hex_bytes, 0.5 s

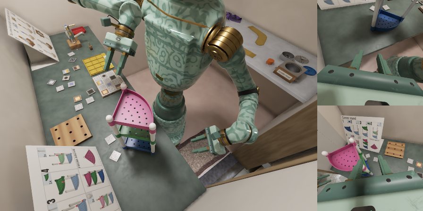R -164 373 413, -34 63 -70, -90 1 44, 44. L 181 636 211, -72 69 -2, 1 5 100, 40. Base. Camera 754, 2 83 56, 100 -3 0

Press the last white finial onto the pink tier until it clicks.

96AB497E3800800800991800800800800800800A27800800800
